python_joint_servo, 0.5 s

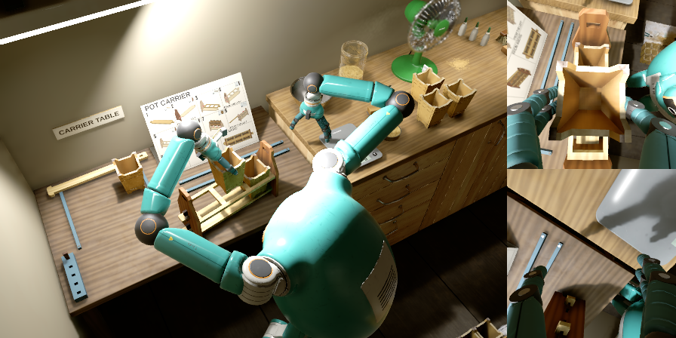R joints 109 140 -76 130 114 -92 -169, 263 -464 157, -1 0 -100, -100 -9 2, 126, tips 0 -76 146, 12 74 147, -12 74 147. L joints 121 39 -52 94 115 -89 67, 400 -92 261, -20 -42 -88, -93 38 3, 83, tips 0 51 146, 12 -50 147, -12 -49 147. Torso joints 389. Base. Camera -251 759 1443, 35 -56 -75, -86 -51 -2
right.servo_j([1.907, 2.445, -1.320, 2.273, 1.985, -1.607, -2.947])
right.gripper.move(0.126)
right.move_thumb(0.000, -0.076, 0.146)
right.move_index(0.012, 0.074, 0.147)
right.move_middle(-0.012, 0.074, 0.147)
left.servo_j([2.115, 0.675, -0.905, 1.635, 2.009, -1.558, 1.173])
left.gripper.move(0.083)
left.move_thumb(0.000, 0.051, 0.146)
left.move_index(0.012, -0.050, 0.147)
left.move_middle(-0.012, -0.049, 0.147)
torso.move(0.389)
base.move(0.000, 0.000, 0.000)

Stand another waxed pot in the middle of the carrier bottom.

right.move_middle(-0.012, 0.073, 0.147)
left.servo_j([2.095, 0.680, -0.912, 1.665, 1.988, -1.539, 1.181])
left.gripper.move(0.069)
left.move_thumb(0.000, 0.033, 0.145)
left.move_index(0.012, -0.035, 0.147)
left.move_middle(-0.012, -0.034, 0.147)
